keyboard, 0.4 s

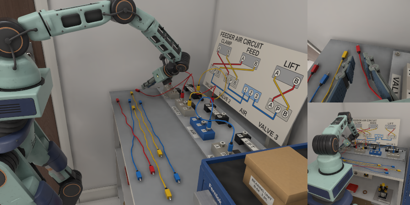R -26 443 1156, -56 61 56, 71 1 70, 24. Base. Camera 504, 1 43 90, 100 -2 0

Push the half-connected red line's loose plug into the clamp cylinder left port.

> a38 f24 w39 e1 x5
